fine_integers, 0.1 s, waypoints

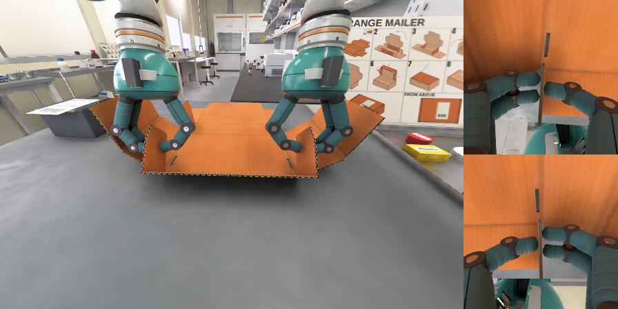R 411 -118 46, -25 1 -97, -2 -100 -1, 4, tips 0 -12 127, 12 10 130, -12 9 129. L 418 124 44, -25 1 -97, -2 -100 0, 4, tips 0 12 128, 12 -9 130, -12 -9 130. Base. Head 0 34. Camera 196 0 191, 83 0 -56, 0 -100 0
41106,-11819,4564,-31057,240,3974,414,0,-1159,12713,1151,983,12966,-1152,946,12873,41759,12408,4362,-31106,282,3988,398,0,1217,12820,1152,-877,12990,-1151,-903,12951,0,0,0,-15,6004

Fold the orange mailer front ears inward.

41073,-12095,7138,-30835,321,3373,1593,0,-1711,12870,1151,1687,13071,-1151,1596,12989,41758,12558,6949,-31460,228,3431,1745,0,1819,12866,1152,-1715,12977,-1151,-1658,12997,34,-10,4,7,5989
